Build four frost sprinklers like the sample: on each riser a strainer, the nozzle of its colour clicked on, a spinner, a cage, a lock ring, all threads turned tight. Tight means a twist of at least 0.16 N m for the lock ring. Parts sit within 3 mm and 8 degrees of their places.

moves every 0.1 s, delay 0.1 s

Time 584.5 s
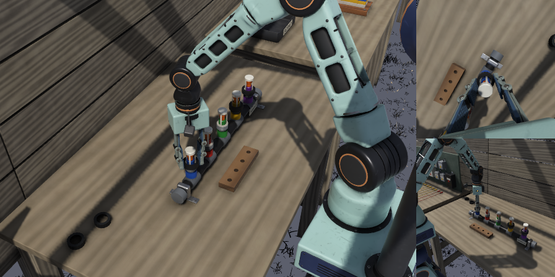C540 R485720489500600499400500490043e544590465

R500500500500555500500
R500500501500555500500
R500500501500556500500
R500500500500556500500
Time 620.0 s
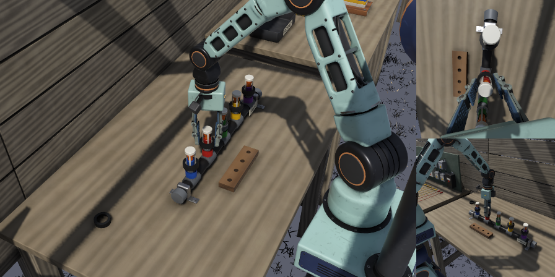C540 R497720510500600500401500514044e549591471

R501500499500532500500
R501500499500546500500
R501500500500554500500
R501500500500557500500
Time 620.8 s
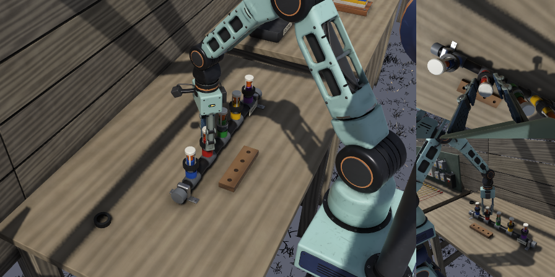C540 R497720510500600500496500600044e540590462

R500500500500558500500
R500500500499557500500
R500500500499557500500
R500500500500557500500
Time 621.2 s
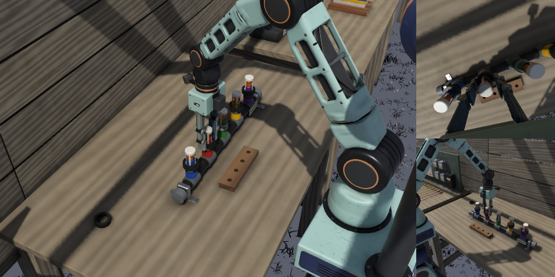C540 R497720510500600500575500566044e534591457

R501500500500557500500
R501500501500557501500e486504486
R501500501500557500500
R501500500500557500500
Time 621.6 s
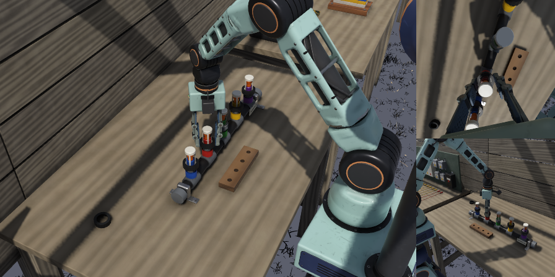C540 R497720510500600500599500486044e528593451

R501500500500557500500
R501500500500557500500
R501500500500557500500
R501500500500557500500
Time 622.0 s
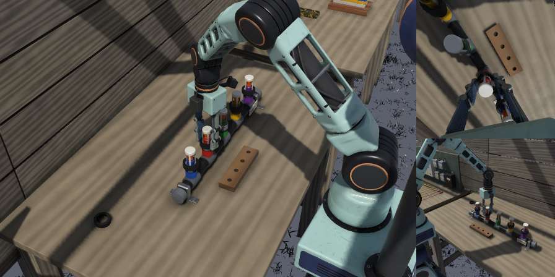C540 R497720510500600500553500415044e522596446

R501500500500557499500
R501500500500557499500
R501500500500556499500
R501500500500547500500
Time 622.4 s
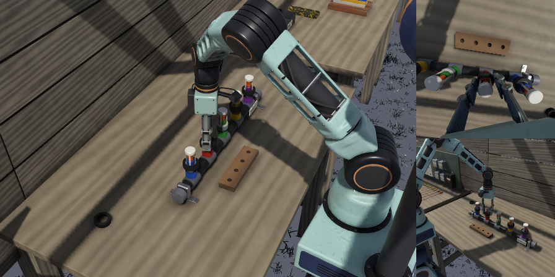C540 R497720510500600500470500405044e516600440

R501500500500533500500
R501500500500519500500
hold
hold
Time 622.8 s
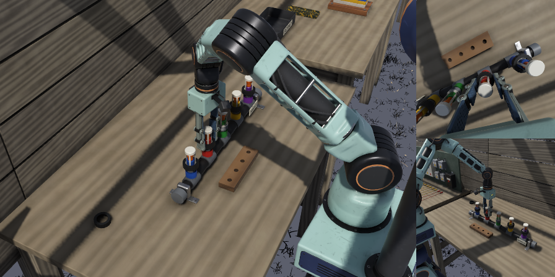C540 R497720510500600501434500425044e513602438

R501500500499501500513
hold
R501500500500500500500
hold
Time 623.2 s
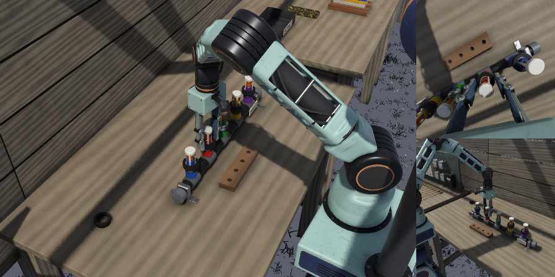C540 R498720511500600500433500426057e513602439

R499499499
R499492500
R500481500
R500467500e509489490
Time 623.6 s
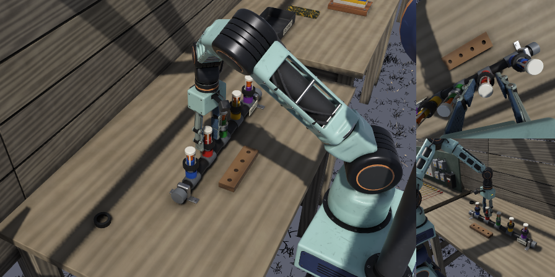C540 R497718510500600500433500425057e515600437

R499457499500498500503
R490460492500489499500
R478470483500478499500
R467485475500468500500
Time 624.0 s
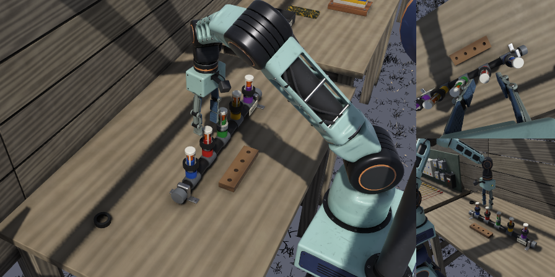C540 R494701508500600501443500418060e521594431

R461496470499462500500
R459503469500458500500
R458507468500454500500
R459509468500452500500
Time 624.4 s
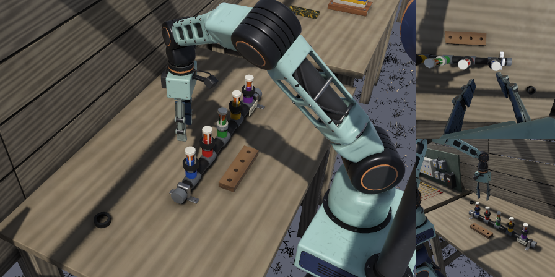C540 R477700496500600501499501400060e521594428

R459511469500450500500
R461513470500450500500
R461515470499449501500
R461517470499449501500
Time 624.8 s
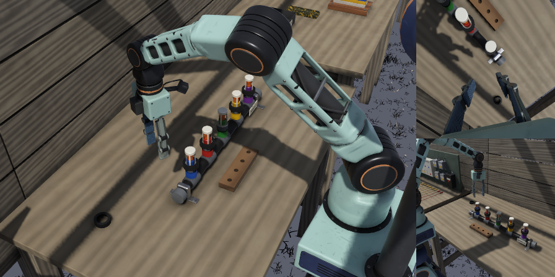C540 R459705482501600501568500427060e516598429

R462518471500449501500
R462521471500451501500e482520501
R463523472500452501500
R465526473500455500500
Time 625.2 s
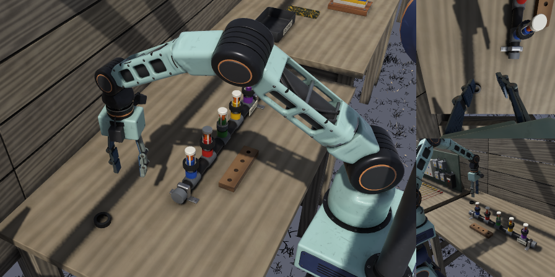C540 R442713470500600500600500495060e509606430

R467529474499459500500
R471533478499464501500
R477535483500470501500
R486529489500480501500
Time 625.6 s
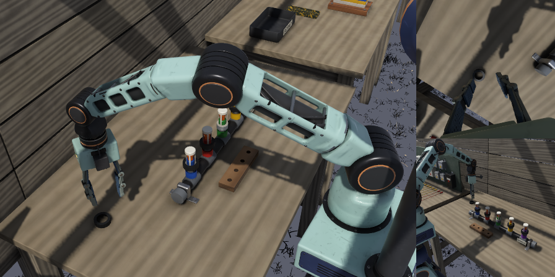C540 R428727460501600500585499552060e500620432

R493522495500490501500
R498513499
R500506500
hold
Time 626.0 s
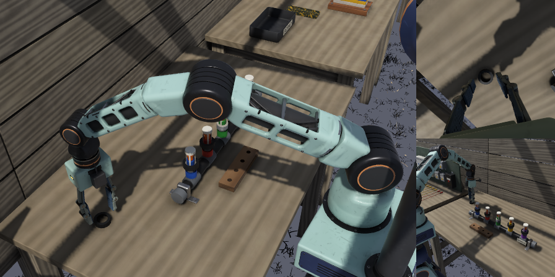C540 R425735458501600500577499564060e498624432

hold
hold
R500505501
R500510501
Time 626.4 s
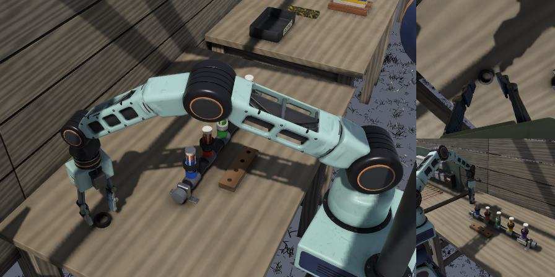C540 R425736458500600500577500564060e498624432

R500512500
R500510500
R500507500
R500503500
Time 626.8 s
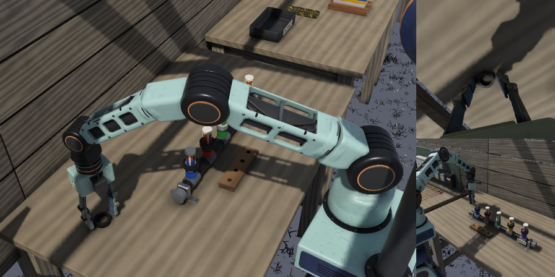C540 R425741458500600500577500564060e497627432

R500501500
hold
R500500500500500500480
hold
hold
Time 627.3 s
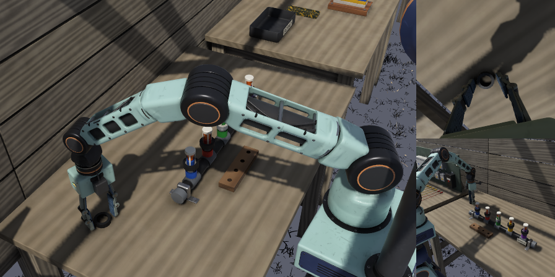C540 R425741458500600500577500564058e497627433

hold
hold
hold
R500500500500500500495
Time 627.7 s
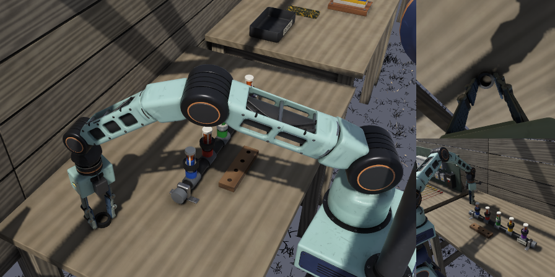C540 R425741458500600500577500564044e497627433

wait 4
R501489501500496500500
R504477503500491500500
R511465510500482500500
R519460517500475500500
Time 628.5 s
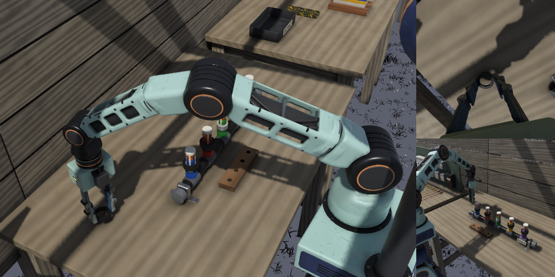C540 R427732460500600500567500574044e500620434

R527460524499469500500
R532466529499466499500
R534471533500463499500
R535475533500462499500
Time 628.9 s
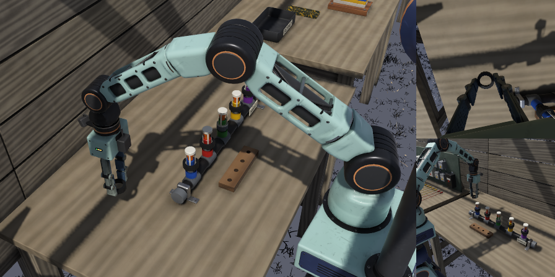C540 R441716472499600500522501598044e513604442

R536478534501459499500
R537480535501457499500e528479518
R538483535500457499500e528482518
R539484536500456499500
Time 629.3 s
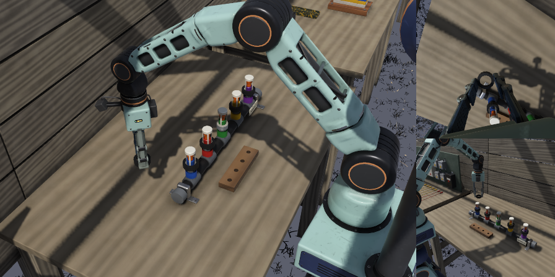C540 R457708486500600500460500592044e526595451

R539485537500455499500
R538487536500456500500
R539489536500457500500
R540490537500457499500
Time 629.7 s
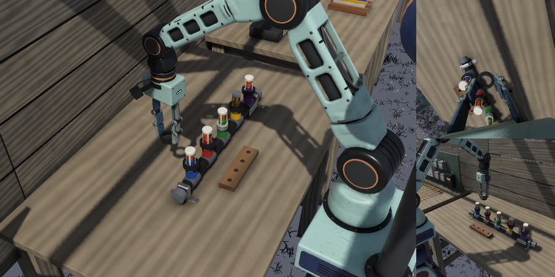C540 R475702502500600500412500547044e539589459

R539491537500459499500
R539493537501461500500
R541495538501463500500
R541496538500466500500
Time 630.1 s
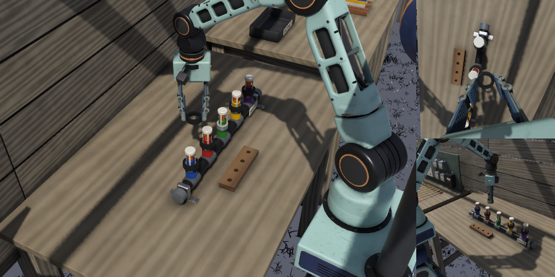C540 R493698518500600500401500489044e551587466

R537500535500471499500
R534504532501476499500
R524508522501485500500
R514510513500492500500
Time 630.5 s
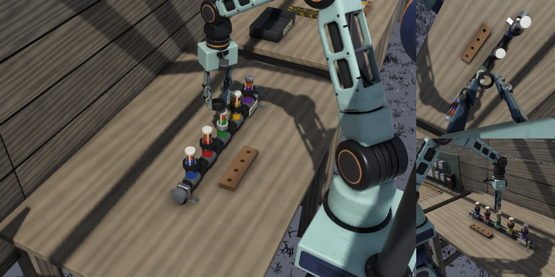C540 R508700531500600500410500456044e558588472

R506508506
R501504502
R500501500
hold
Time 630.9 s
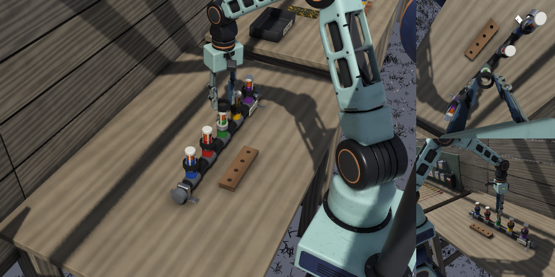C540 R509702532500600500412500453044e558589473

hold
R500503500
R500506499
R500509499
R500512500
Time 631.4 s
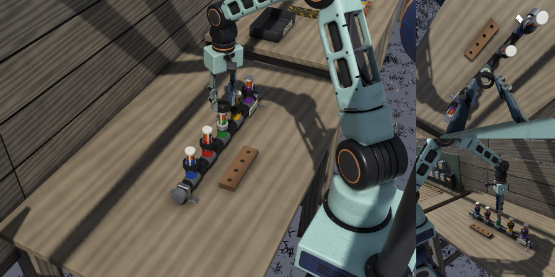C540 R509704532500600500412500453044e558590474

R500516500
R500520500
R500521500e500508510
R500520500e501508510
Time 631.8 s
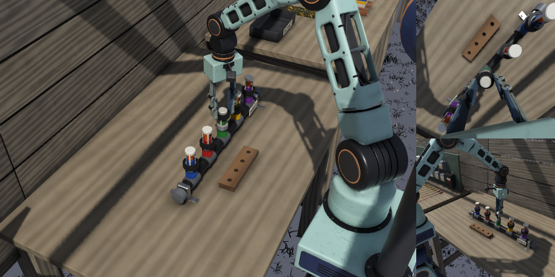C540 R509713532501600500412500453044e557593478

R500515501
R500512500
R500508500
R500505500
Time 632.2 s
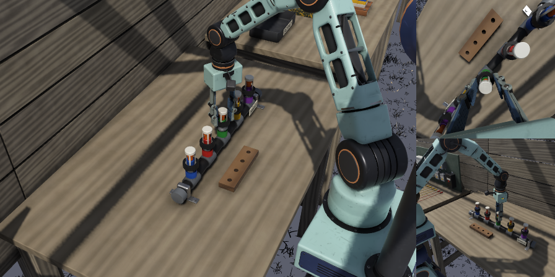C540 R509718532500600500412500453044e556595480

hold
hold
R501502500500518500500
R501502500500537500500
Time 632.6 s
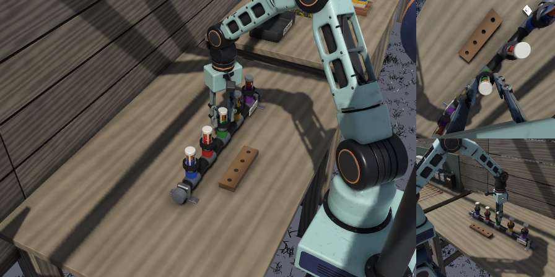C540 R509718532500600500407500462044e556595480

R501503500500550500500
R501503500500556500500
R500503500500559500500
R500502500500559500500
